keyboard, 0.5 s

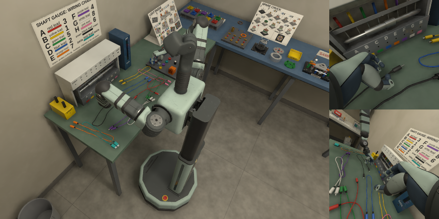R 18 1004 1189, -26 91 -33, -92 -33 -21, 14, tips 13 21 105, 13 58 105, 6 36 62, -8 34 55. L -304 1211 1002, 27 86 44, 85 0 -52, 14, tips 14 -21 90, 14 -58 91, 5 -36 63, -8 -34 55. Base. Camera 2106, 7 79 62, 100 -8 0

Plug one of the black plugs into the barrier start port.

L> d5 f17 w22 k1 q1 x1
